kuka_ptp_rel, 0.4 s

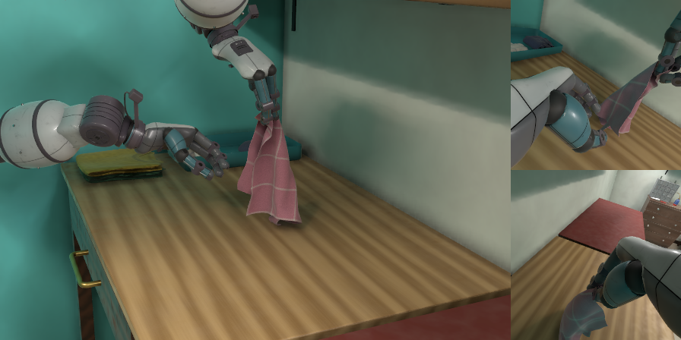R joints 103 7 -108 87 67 -105 169, 714 59 256, 31 2 -95, 12 -99 2, 0, tips 17 53 153, 30 61 154, 6 65 155. L joints 8 27 -27 122 -16 -54 112, 607 111 129, 60 -58 -55, -69 -72 1, 37, tips 22 -29 153, 30 -87 154, 6 -86 155. Torso joints 552. Base. Camera 288 -1158 543, 30 91 -30, 95 -31 1

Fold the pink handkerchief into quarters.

R: PTP_REL {A1 -0.20, A2 -0.06, A3 -0.08, A4 -0.18, A5 -0.02, A6 0.11, A7 -0.08}
R: GRIP(0.3)
L: PTP_REL {A1 1.23, A2 1.74, A3 -4.74, A4 0.26, A5 -9.37, A6 -1.71, A7 11.49}
